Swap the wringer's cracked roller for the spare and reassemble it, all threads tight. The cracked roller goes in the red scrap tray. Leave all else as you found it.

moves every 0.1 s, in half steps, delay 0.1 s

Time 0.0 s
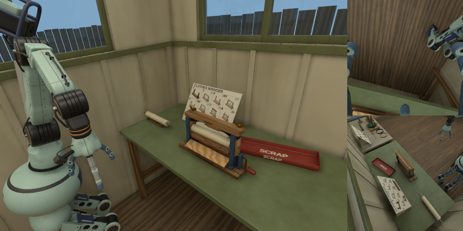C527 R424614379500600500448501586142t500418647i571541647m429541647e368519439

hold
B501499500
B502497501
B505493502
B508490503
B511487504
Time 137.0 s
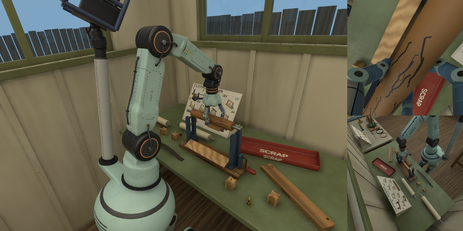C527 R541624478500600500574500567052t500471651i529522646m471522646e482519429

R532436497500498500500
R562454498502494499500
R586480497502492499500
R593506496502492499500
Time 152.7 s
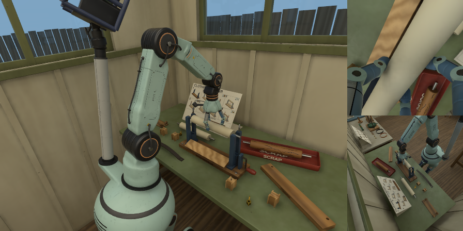C527 R542637478501600500574499567058t500466652i533520648m467520648e486521433

R500578500
R500574500
R500562500
R500546500
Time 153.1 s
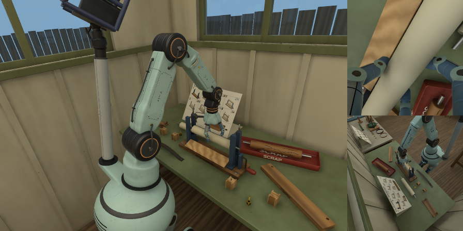C527 R542654479501600500574499567058t500466652i533520648m467520648e495526440

R500530500
R500518500
R499510498
hold
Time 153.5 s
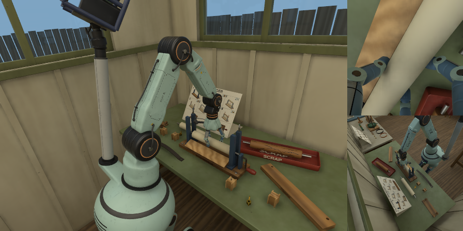C527 R542661479501600500574499567058t500465652i533519648m468519647e499530444

R500500500
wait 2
R501504502t500512498i498499500m502499500
Rt500499500i499500500m501500500
Rt500498500i502501500m498501500
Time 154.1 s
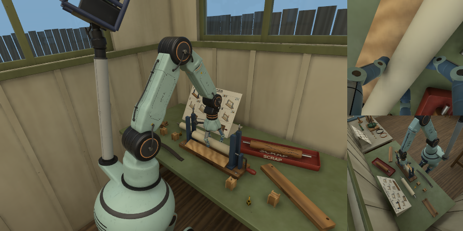C527 R542662479501600500574499567058t500465652i533520648m467519647e500530444

R501500502t500496499i504501500m496501500
R506490505t500489496i509504499m490504499
R510472510t500478493i518509499m482509499
R507448507t500475492i519510499m481510499
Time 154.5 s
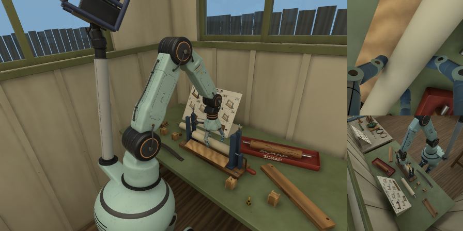C527 R543660479501600500574499567072t500456650i538523647m462522647e499530443

R500428503t500486496i512506499m489506499
R490418507t500499500i502501499m498501499
R479414515t500506502i496498500m504498500
R467408526t500506502
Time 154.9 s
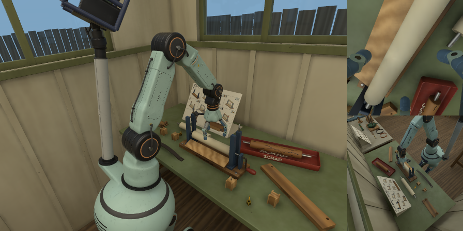C527 R542647481501600500574499567105t500438645i552530647m448530646e493525439

R460400533500500500500
R457400536
R457410536
R452432539501500502500
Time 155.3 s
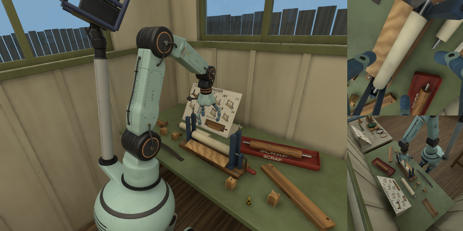C527 R534626487502600500574498567096t500444647i549528647m452528647e482519431

R445456544502500499500
R433480555
R420494567502500499500
R413502574504500499500
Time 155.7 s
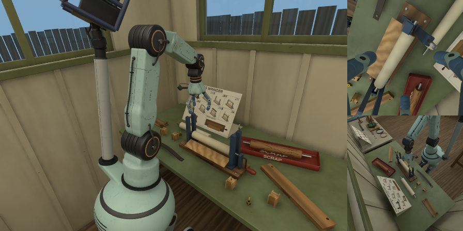C527 R520615499503600501574497567095t500444647i548528647m452528647e477518429

R408504575504500499500
R419510565503500498500
R429520558
R440544550503500500500
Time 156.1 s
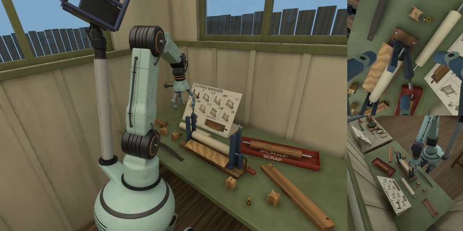C527 R503616512505600503574494567095t500444647i548528647m452528647e476519433

R443568548504500499500
R443584548
R438592551503498500500
R438592554504498499500
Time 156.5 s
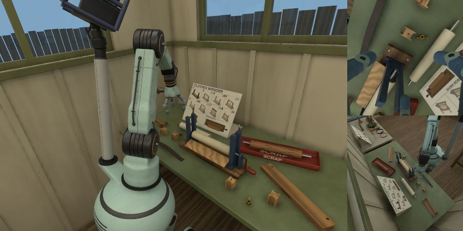C527 R490629522506600504574493567095t500444647i548528647m452528647e476522445

R438592554
R437592552
R440588550502500499500
R445578544503500498500
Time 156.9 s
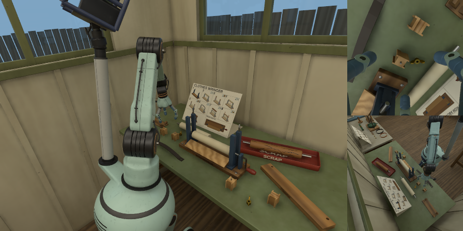C527 R476648534507600505573492567095t500444647i548528647m452528647e474531462

R455564537
R468550528
R478536521
R488518511
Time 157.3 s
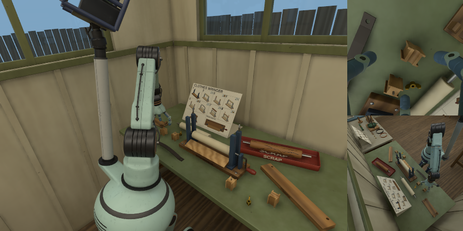C527 R466662542508600506573490567095t500444647i548528647m452528647e469540475

R495506503
hold
hold
R502522499t500502500i495497500m505497500
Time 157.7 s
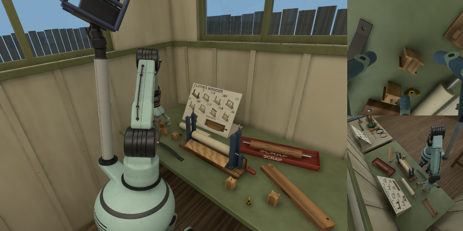C527 R464665543508599507573490567095t500444647i548528647m452528647e469542476

R502544499503500500500t500508500i490494500m510494500
R500552500t500508500i490494500m510494500
R500546500t500508500i491495500m509495500
R500528500t500505500i496498500m504498500
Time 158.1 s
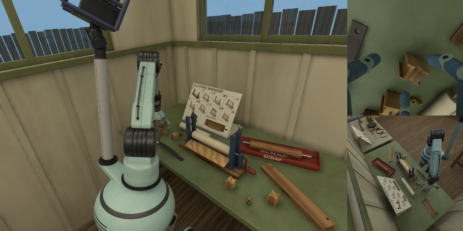C527 R464674543507599508573490567077t500451647i540523647m460523647e469546480

Rt500504500i496498500m503498500
Rt500505500
Rt500502499i497498499m503498499
R502500499500498500500t500503500i494496500m506497500
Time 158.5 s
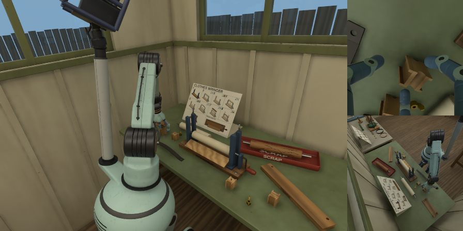C527 R464676543507599508573489567068t500457647i535521647m464521647e469548481

Rt500502500i497498502m503498502
R500500500i497498501m503498501
Ri496498501m503498501
Ri496498501m504498501
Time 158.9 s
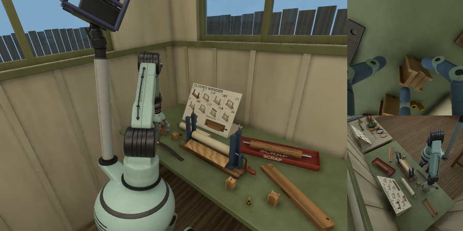C527 R464676543507599508573489568059t500460646i531518648m468518648e469548481

hold
Ri496498501m504498501
Rm504498501
Ri496498501m504498501
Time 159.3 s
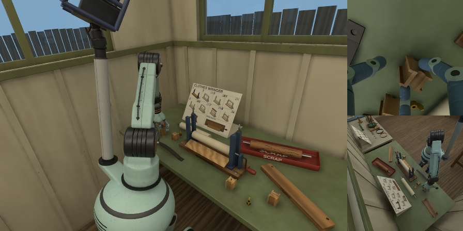C527 R464676543507599508573489568053t500460646i527516649m473516649e469548481

Ri496497500m504498500
Ri495497500m505497500
Ri494497499m506497499
Ri494497499m506497499
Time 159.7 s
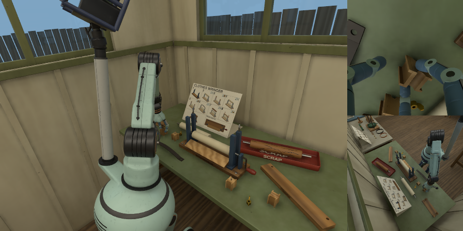C527 R464676543507599508573489568047t500460646i523513649m476514650e469548481

R500498500i494497499m506497499
R500482500i494498499m506497499
R503464498m506498499
R516446484m506499499
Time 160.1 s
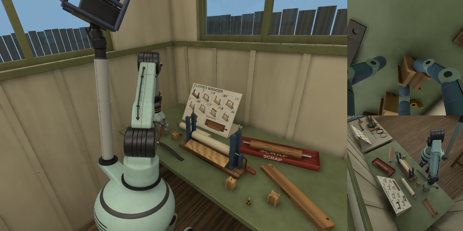C527 R465672543507599508573489568044t500460646i522511650m478511650e469545479

R531432471
R546414458
R554404449
R558402444
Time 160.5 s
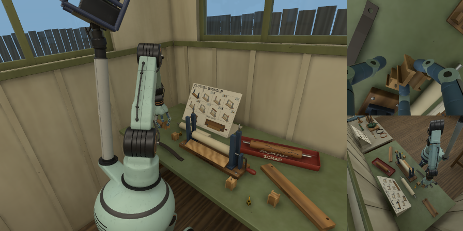C527 R472657536507599508573489568044t500460646i522511650m478511650e472537470

R561398442
R561398442
R563398443
R563398443
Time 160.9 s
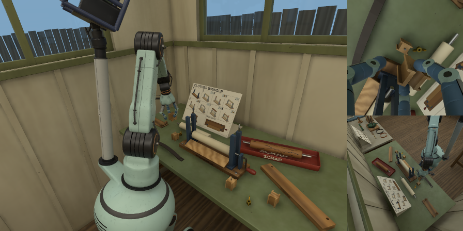C527 R486635524507599509573489568044t500460646i522511650m478511650e475524449

R561398444
R558400447
R556408448
R554436449
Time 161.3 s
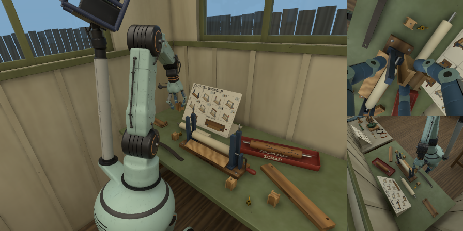C527 R498614512507599509573489568044t500460646i522511650m478511650e475518430

R556468451
R548510461
R535544470
R518554484
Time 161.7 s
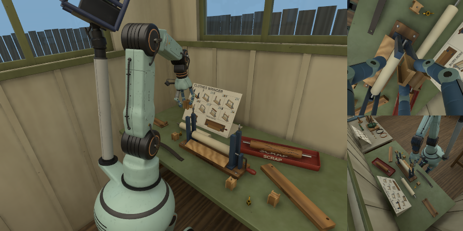C527 R509610503507599508573489568044t500460646i522511650m478511650e473516422

R507546495
R500526500
R500508500
hold
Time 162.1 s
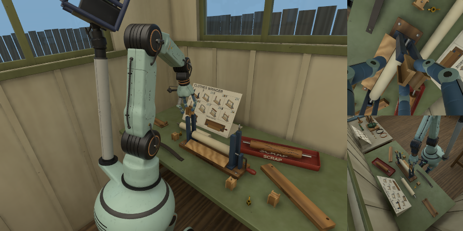C527 R511618501508599508573489568044t500460646i522511650m478511650e474517425

hold
R501502504500502497500
R503506508503504493500
R503512505
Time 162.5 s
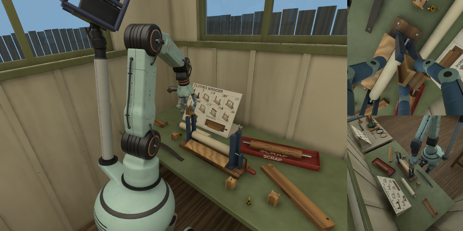C527 R511619502509599508573488567044t500460646i522511650m478511650e474517425

R501516502
R501522502
R501530502
R502546499
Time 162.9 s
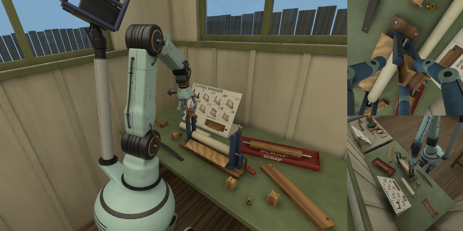C527 R512623503511599509574486566044t500460646i522511650m478511650e475517427

R500564500
R500578500
R501584502
R501578502
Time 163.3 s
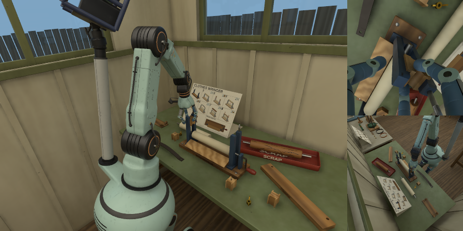C527 R512640503511599509574486566044t500460646i522510650m478511650e479520436

R500566500
R500544500
R500528500
R500514500
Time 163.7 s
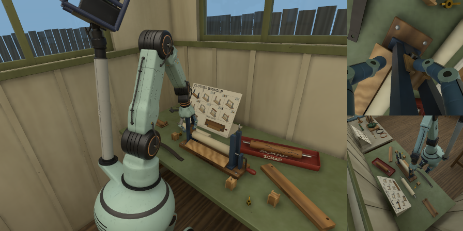C527 R512650503511599509574486566044t500460646i522510650m478510650e483523443

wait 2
Ri496500499m504500499
Ri499500500m501500500
Rt500499500i501501500m499501500
R501498502t500496500i503502500m497502500
R501482502t500494500i504503499m496503499
R500462500t500490500i517511497m483512496
